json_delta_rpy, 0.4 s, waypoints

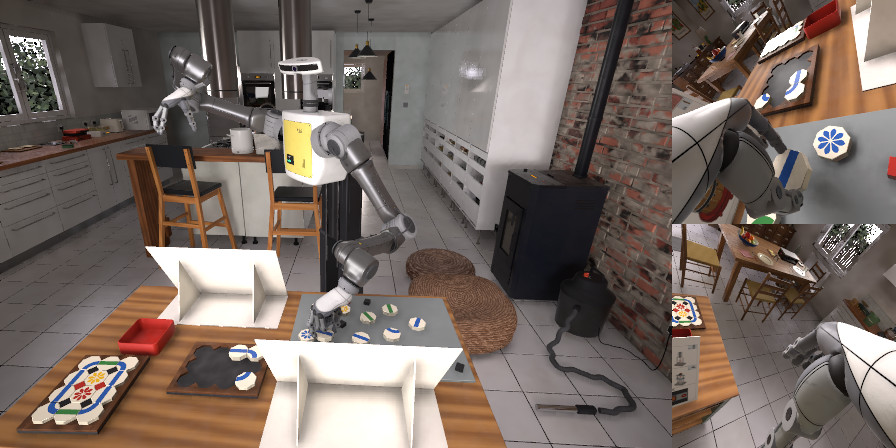R 550 -119 1444, 0 0 -100, 100 0 0, 104, tips 9 -10 133, 25 112 135, 7 113 135, -11 113 131. L 394 573 918, 5 -1 -100, -99 13 -5, 31, tips 13 -17 134, 16 -81 135, 7 -48 68, -11 -47 60. Base. Camera 893 1291 1609, -56 -74 -37, -80 60 1

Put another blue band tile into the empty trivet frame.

{"right": {"position": {"x": 0.2, "y": 0.0, "z": -0.1}, "rotation": {"roll": 0.0, "pitch": 0.1, "yaw": 0.0}}, "left": {"position": {"x": 152.1, "y": -20.2, "z": 0.4}, "rotation": {"roll": 0.4, "pitch": -0.8, "yaw": 8.4}, "grip": 0.15, "thumb": {"thumb_x": 0.4, "thumb_y": -9.1, "thumb_z": -1.0}, "index": {"index_x": 0.7, "index_y": 7.0, "index_z": -1.1}, "middle": {"middle_x": 0.0, "middle_y": 0.0, "middle_z": -0.1}, "ring": {"ring_x": 0.0, "ring_y": 0.6, "ring_z": 0.3}}}
